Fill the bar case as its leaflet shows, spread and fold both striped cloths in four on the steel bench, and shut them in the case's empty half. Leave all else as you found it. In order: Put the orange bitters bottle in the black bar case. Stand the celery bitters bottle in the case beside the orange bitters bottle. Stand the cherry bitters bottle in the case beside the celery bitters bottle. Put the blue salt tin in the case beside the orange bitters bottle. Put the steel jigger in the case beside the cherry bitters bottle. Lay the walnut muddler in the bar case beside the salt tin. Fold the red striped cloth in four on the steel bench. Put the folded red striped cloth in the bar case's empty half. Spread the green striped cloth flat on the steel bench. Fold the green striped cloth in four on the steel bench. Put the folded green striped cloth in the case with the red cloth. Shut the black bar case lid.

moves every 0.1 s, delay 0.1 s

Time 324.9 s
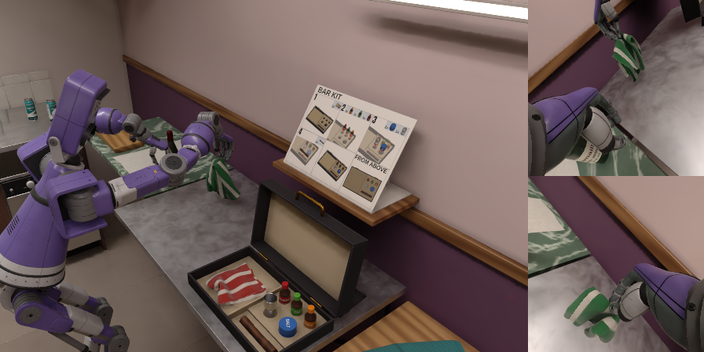C529 R456712678498600494549506587000t516543622i521556626m504554625r487549622e422683592 L384729698500600500402500480024t515473624i521434625m504434625r487433622e286677699

R504500503505485495500
R504500502505485495500
R505501502506485495500
R505501502506485495500
R503500502505488495500
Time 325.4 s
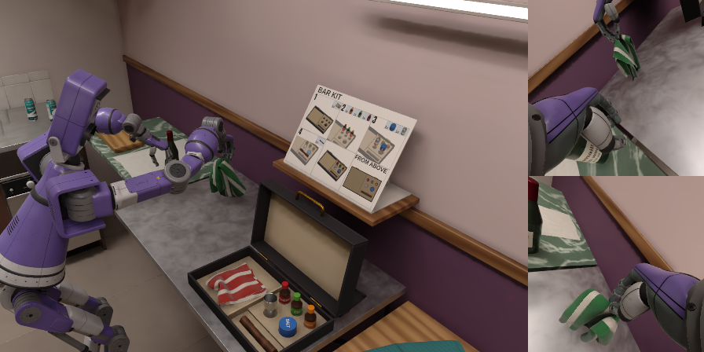C529 R458712680509600504523494597000t516543622i521556626m504554625r487549622e425688588 L384729698500600500402500480024t515473624i521434625m504434625r487433622e286677699

R502500502503492497500
R502501501502495498500
hold
R500500499500500500500
hold
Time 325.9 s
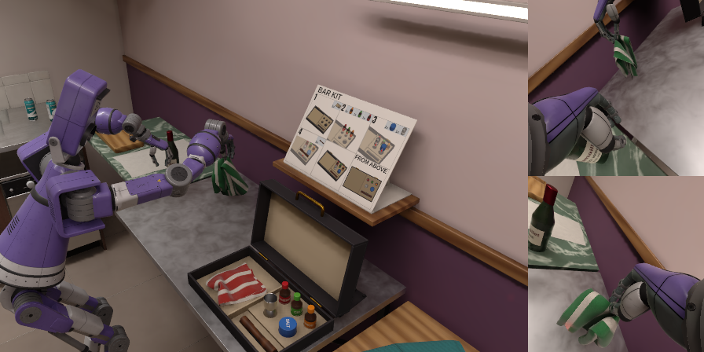C529 R459712680511599509514490598000t516543622i521556626m504554625r487549622e425689587 L384729698500600500402500480024t515473624i521434625m504434625r487433622e286677699

R500500500
hold
hold
hold
hold
